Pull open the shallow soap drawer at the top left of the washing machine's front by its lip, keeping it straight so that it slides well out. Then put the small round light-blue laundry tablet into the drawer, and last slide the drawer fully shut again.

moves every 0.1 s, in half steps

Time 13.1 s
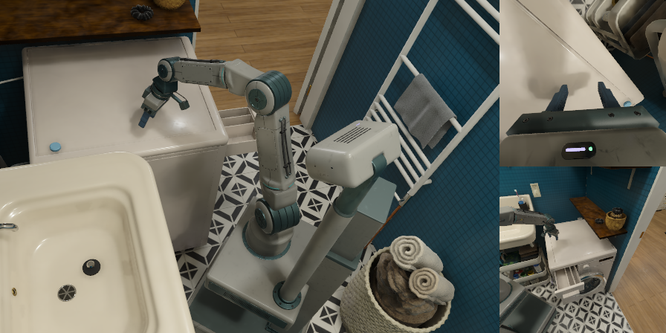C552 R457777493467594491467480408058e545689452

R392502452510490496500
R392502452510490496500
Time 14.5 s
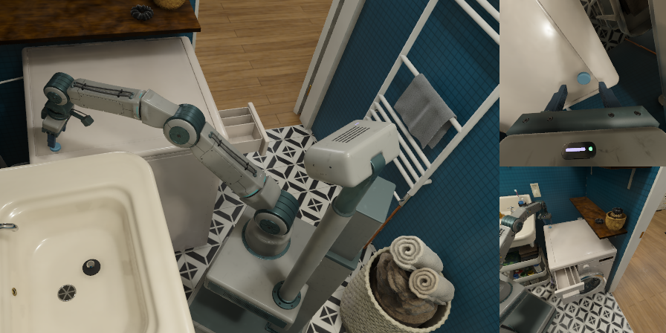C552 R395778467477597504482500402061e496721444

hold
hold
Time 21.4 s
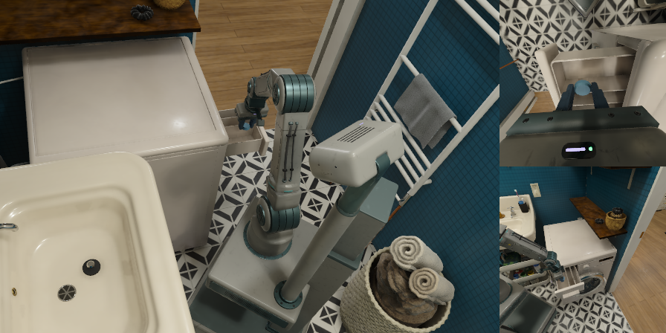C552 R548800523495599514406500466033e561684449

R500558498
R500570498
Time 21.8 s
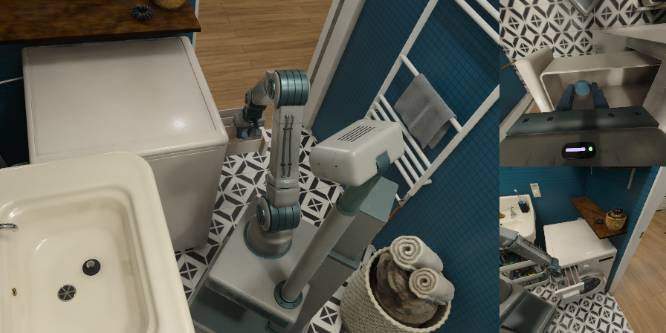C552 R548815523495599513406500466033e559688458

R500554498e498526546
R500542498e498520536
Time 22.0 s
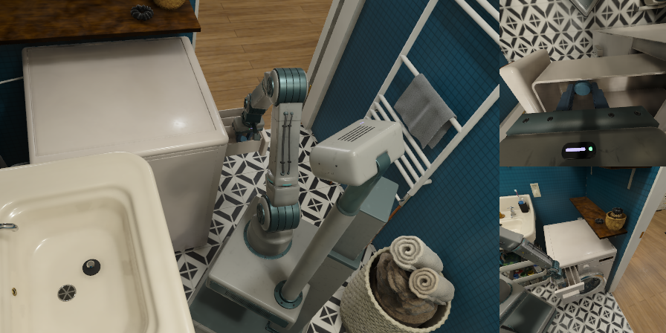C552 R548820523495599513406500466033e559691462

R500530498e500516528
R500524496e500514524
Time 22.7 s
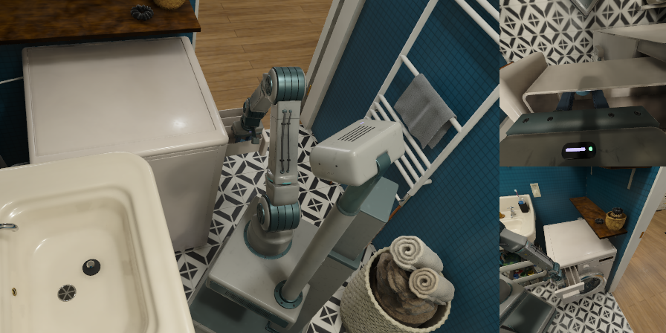C552 R548824523495599514406500466033e558693466

hold
hold
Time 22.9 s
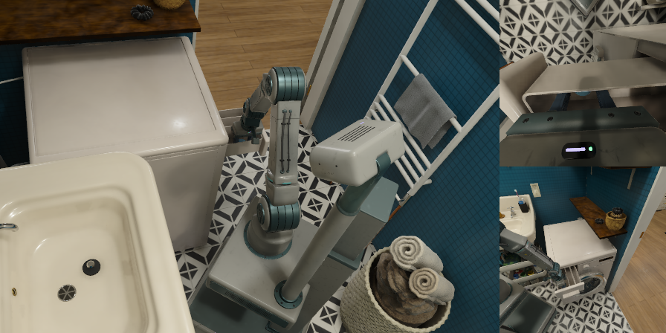C552 R548825523495599514406500466050e558693466

hold
R500496500
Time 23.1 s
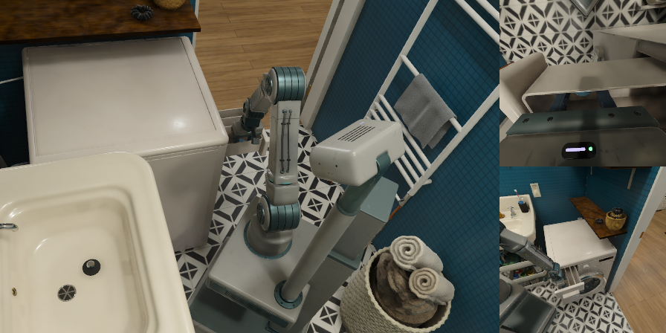C552 R548825523495599514406500466050e558693466

R500482500
R500460498
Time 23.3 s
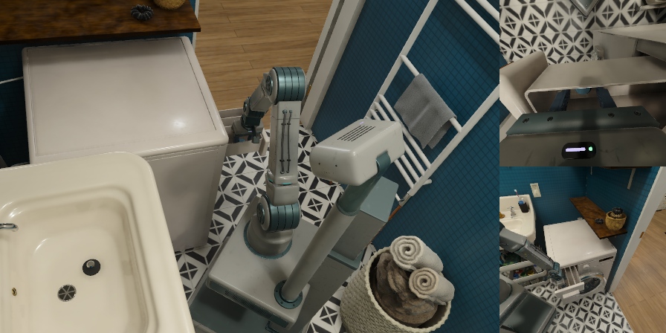C552 R548822523495599514406500466050e559693465

R498434498
R498414498
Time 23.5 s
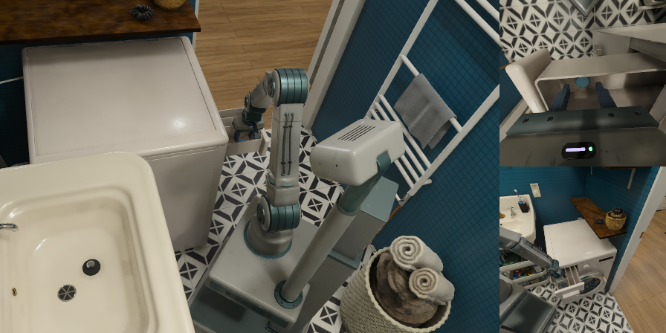C552 R548815523495599514406500466050e559690460

R500400500
R508396502498500502494
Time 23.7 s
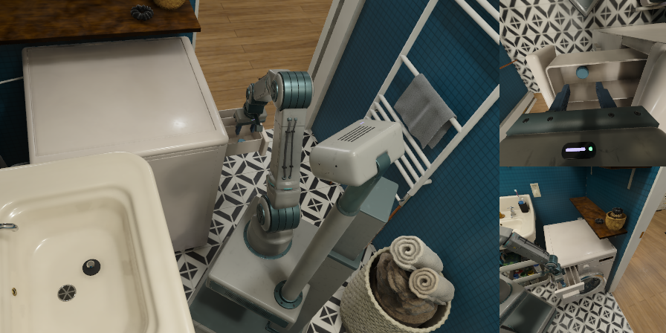C552 R548805523495599514406500466046e560686454

R526414516490500510500
R546442532482498520494
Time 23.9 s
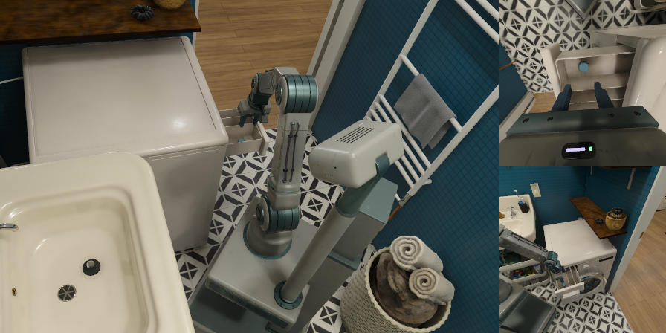C552 R550796525491599510406495466038e563684449

R564476546476498528500
R572496550474498530494
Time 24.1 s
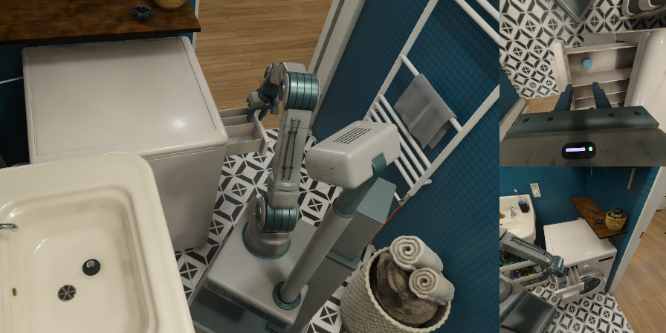C552 R556794530481598501408483466032e567686454

R572506544476498528500
R558506536480498524500
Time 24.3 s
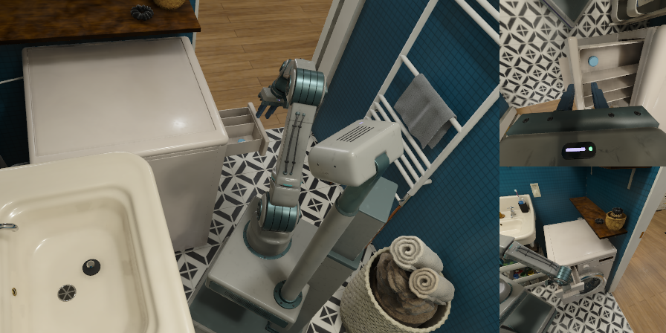C552 R564795535472596493410471467032e572690462

R540504524486498518500
R520500512492498512500
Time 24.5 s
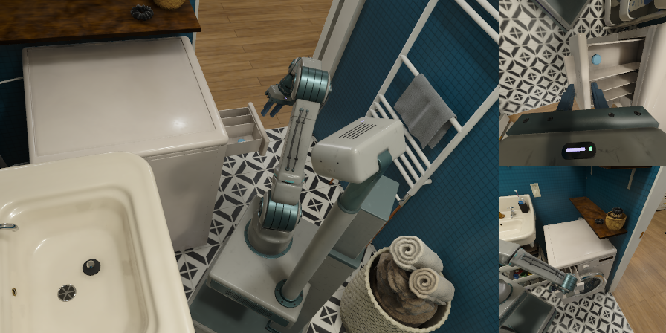C552 R568796538466593488412464468032e576694468

R510498502
R504500498
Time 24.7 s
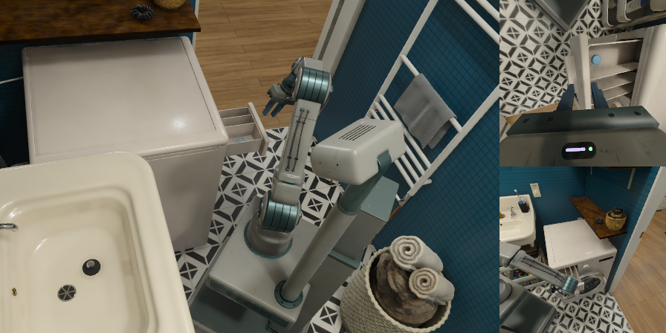C552 R569795538465593488413463468032e577695469

hold
hold
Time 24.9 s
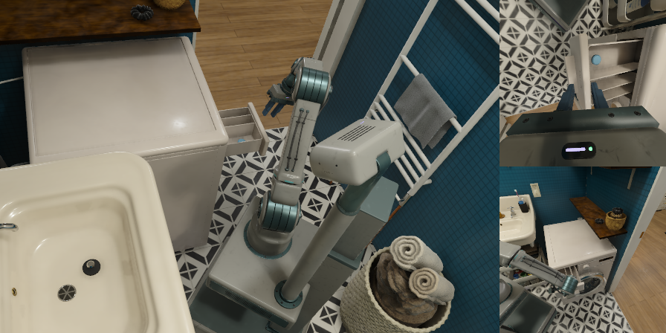C552 R569795538465593488413463468032e577695469

R502502500498500500500
hold
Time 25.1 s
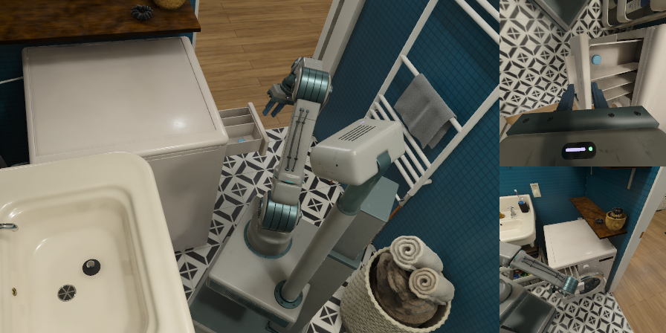C552 R569795538465593487413463468032e577695470

R500500498
hold
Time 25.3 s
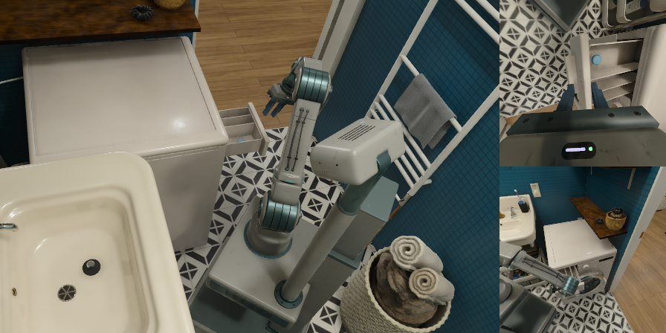C552 R569795538465593487413462468032e577695470

hold
hold
R496500498
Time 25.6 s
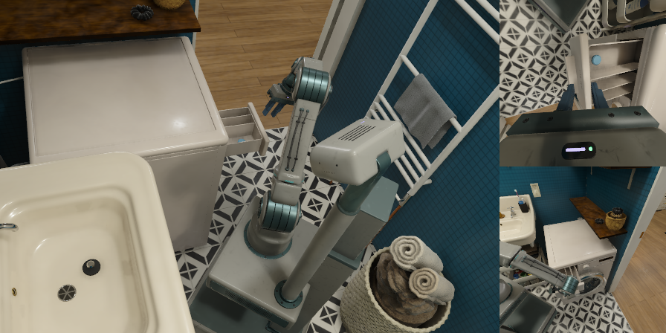C552 R569795538465593487413462468032e577695470

hold
hold
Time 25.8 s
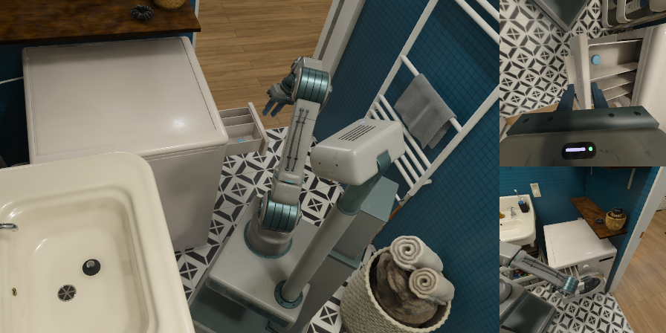C552 R568795538465593487413462468032e577695470

hold
R508516502498500506492
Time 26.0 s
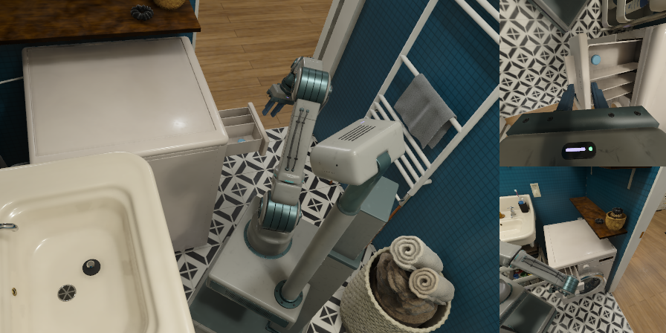C552 R568795538465593487413462468032e577695470

R518532508496500512479
R534556516492500522500
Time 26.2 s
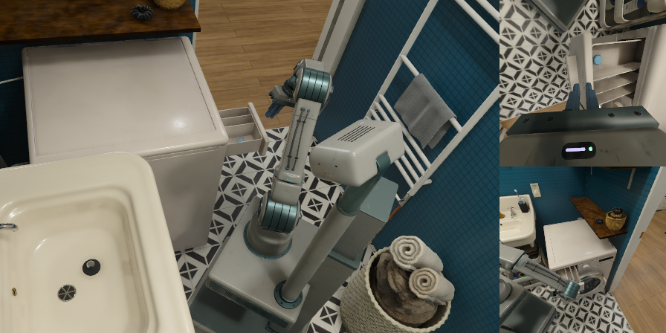C552 R570799539460590485415457469011e579697473

R542568522490500528489
R544584522488500534500
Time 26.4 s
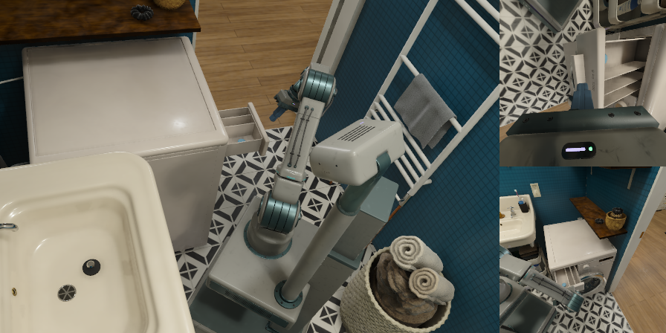C552 R575806542451585481420447471000e585704479

R536590518488500534500
R514586506490502530500
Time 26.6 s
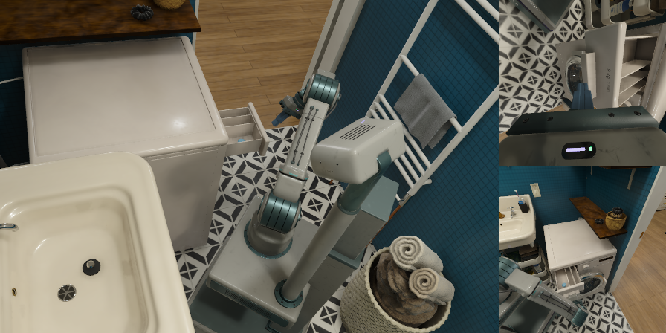C552 R579816544441577478427437474000e592714486

R490572496492502524500
R470544486496500516500
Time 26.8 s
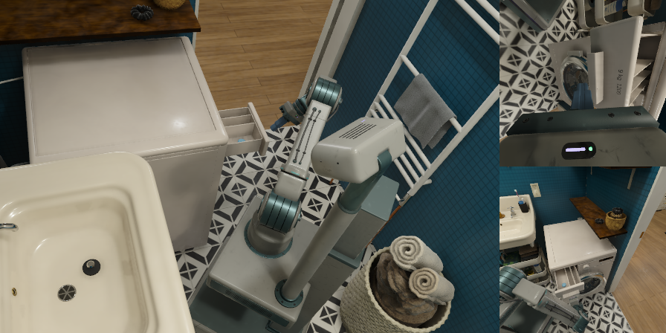C552 R577822543435572476432431476000e596721490

R458522480
R446506478
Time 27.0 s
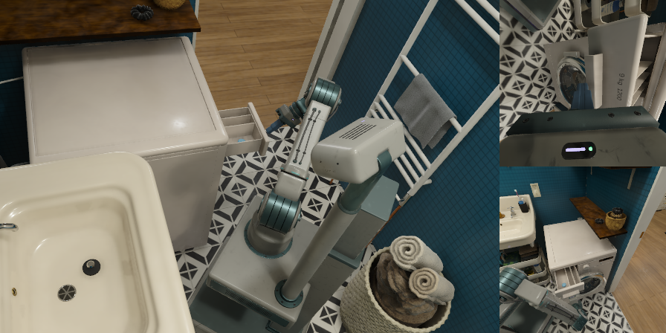C552 R573824542434571476434429476000e596722491

R438502478
R426502474500500500500
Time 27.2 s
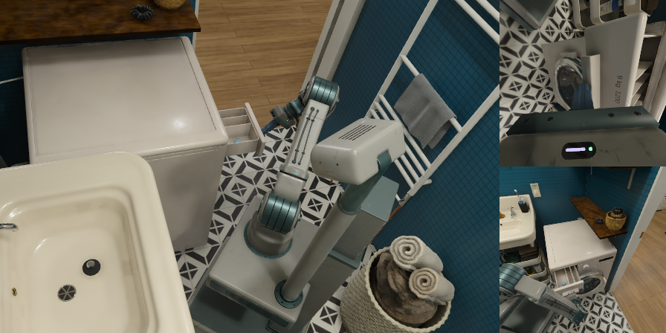C552 R566824539434571476433430476000e594720491

R416502470
R410500466
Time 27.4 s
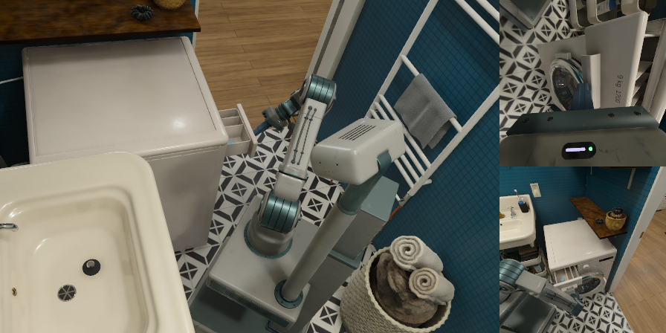C552 R558824536434571476433429476000e591718490

R410500466
R410500466
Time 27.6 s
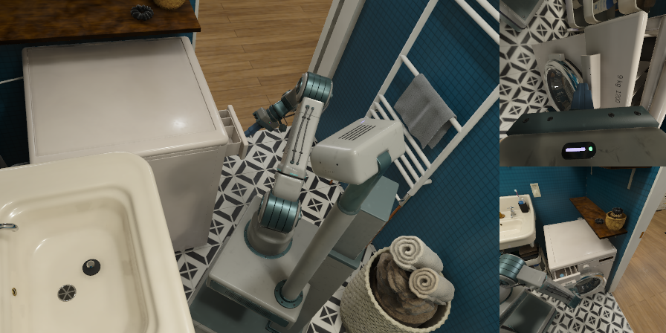C552 R549824533434571476433430476000e587715489

R414500468
R426500472
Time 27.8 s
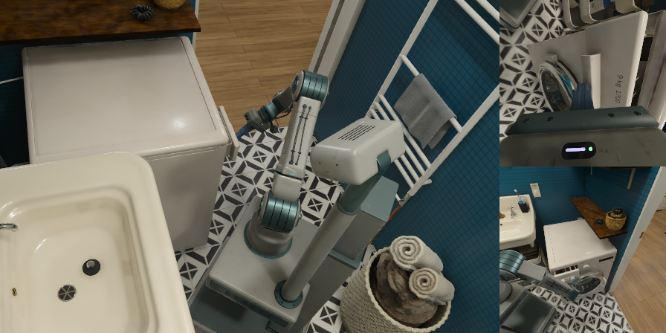C552 R540824530434571476433430476000e583713488

R440500476
R458500482
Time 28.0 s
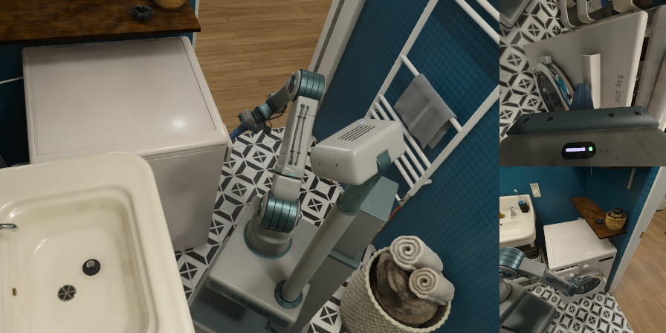C552 R536824528434571476433430476000e581712488

R468500486
R474500488
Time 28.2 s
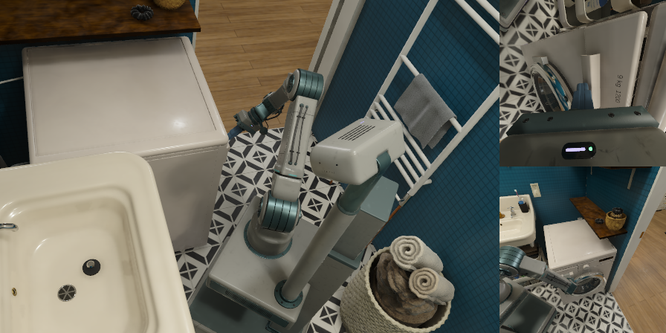C552 R532824527434571476433430476000e579712487

R476500490
R476500490
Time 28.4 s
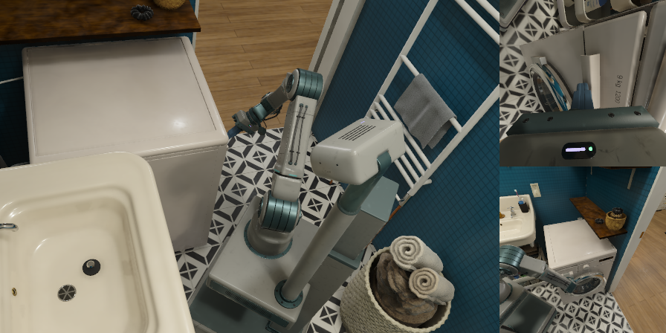C552 R531824526434571476433430476000e579711487

R472500488
hold
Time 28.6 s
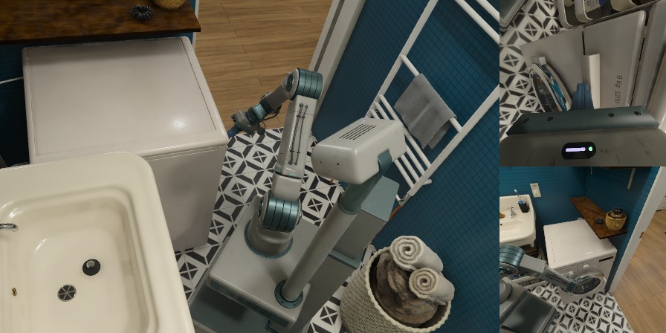C552 R530824526434572476432430476000e578711487

R478500490
R478500490
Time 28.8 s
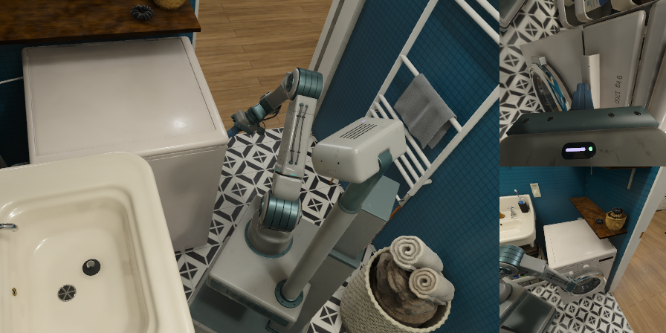C552 R530824526435572476432430476000e578710487

hold
hold
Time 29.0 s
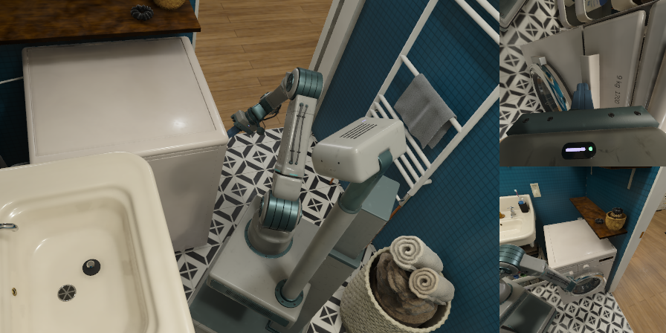C552 R530824526435572476432431476000e578710487

R494500496
R510500502498500504510
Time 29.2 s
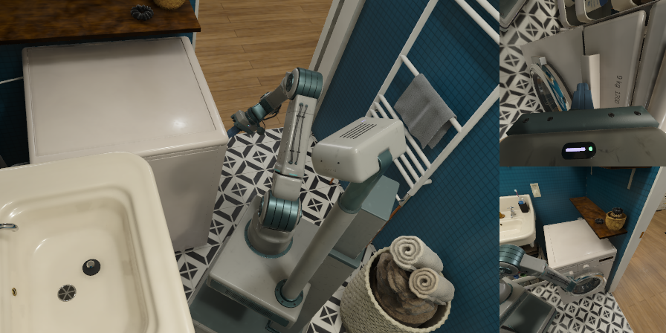C552 R530824526435572476432430475000e578710487

R538498512498500504508
R560488520498500504540
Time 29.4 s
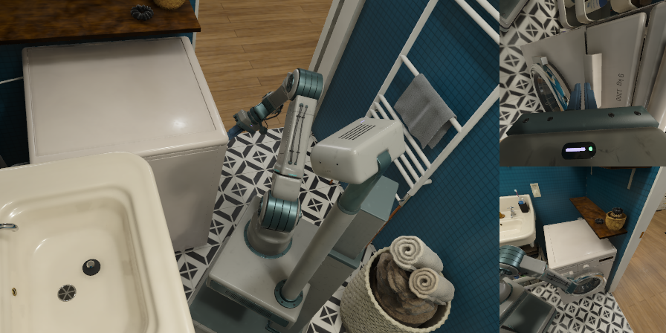C552 R533823527434571475433430475006e579711487

R586478530500500502540
R592468534500502502540
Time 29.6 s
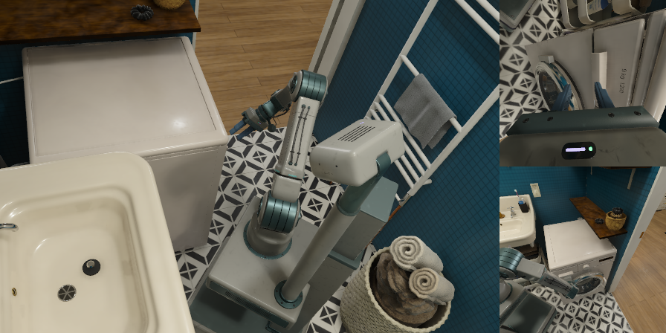C552 R542821531434571475434429475054e582712487

R586464530500502500532
R570466522500500500536
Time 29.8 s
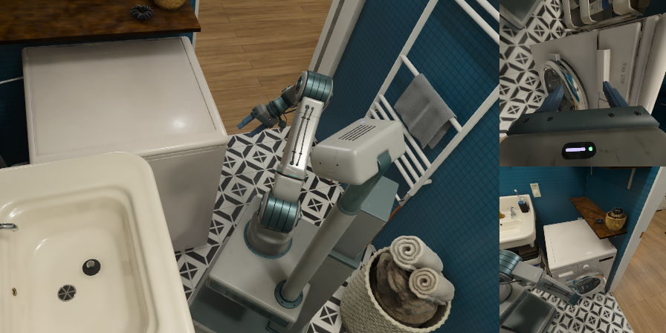C552 R551817534434571476433429476089e586711486

R550474514
R532482510
